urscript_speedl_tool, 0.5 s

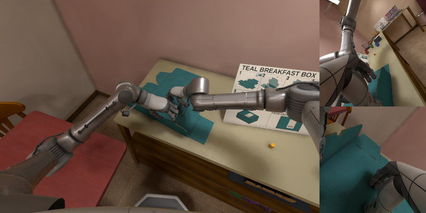R 85 644 518, 3 100 6, -77 -2 64, 45, tips 14 21 134, 25 82 136, 6 82 135, -11 82 131. L 31 567 374, 35 93 6, -92 33 23, 52, tips 12 -13 135, 25 -81 136, 6 -81 135, -11 -82 131. Base. Head 4 52. Camera 663, 0 79 61, 100 0 0

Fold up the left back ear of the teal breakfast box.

speedl(in_tool([-0.007, 0.001, -0.091, 0.00, 0.00, 0.00]), a=5) # right
rq_move(131) # right
set_thumb([0.000, -0.001, -0.001]) # right
set_index([-0.001, -0.001, -0.002]) # right
set_middle([0.000, 0.002, 0.000]) # right
set_ring([0.000, 0.002, 0.000]) # right
speedl(in_tool([-0.039, 0.082, -0.064, -0.31, -0.11, -0.83]), a=5) # left
rq_move(169) # left
set_thumb([0.004, -0.021, -0.002]) # left
set_index([0.000, 0.015, 0.000]) # left
set_middle([0.000, 0.015, 0.000]) # left
set_ring([0.000, 0.015, 0.000]) # left
set_base([0.000, 0.000, 0.000])
set_head([0.00, 0.00])
